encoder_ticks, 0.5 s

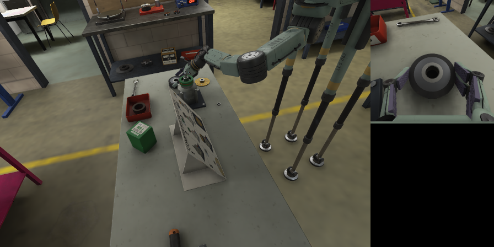R joints -25 88 106 117 151 59 -81, 737 -335 24, 64 -42 -64, -55 -84 0, 94. Torso joints 618. Base. Camera 984 651 638, -18 -70 -69, -93 35 -11
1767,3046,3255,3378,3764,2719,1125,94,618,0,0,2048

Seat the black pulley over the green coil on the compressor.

1765,3101,3193,3404,3677,2763,1131,84,620,0,0,2048
